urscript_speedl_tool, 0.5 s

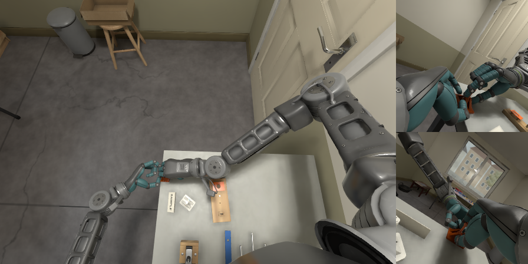R -122 702 98, -49 87 1, -87 -49 3, 9, tips 15 30 124, 15 64 126, 6 44 74, -10 40 66. L -139 719 103, 94 35 3, -3 16 -99, 8, tips 17 -31 107, 18 -63 108, 7 -44 74, -10 -40 66. Base. Camera 730, 0 93 36, 100 0 0

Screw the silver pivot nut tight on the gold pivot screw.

speedl(in_tool([0.000, 0.000, 0.000, 0.00, 0.00, 0.00]), a=5) # right
rq_move(255) # right
set_thumb([0.002, 0.018, -0.007]) # right
set_index([0.002, -0.017, -0.006]) # right
set_middle([0.000, 0.000, -0.005]) # right
set_ring([0.000, 0.000, -0.007]) # right
speedl(in_tool([0.000, 0.000, 0.000, 0.00, 0.00, 0.00]), a=5) # left
rq_move(235) # left
set_thumb([0.000, 0.000, 0.000]) # left
set_index([0.000, 0.000, 0.000]) # left
set_middle([0.000, 0.000, 0.000]) # left
set_ring([0.000, 0.000, 0.000]) # left
set_base([0.000, 0.000, 0.000])
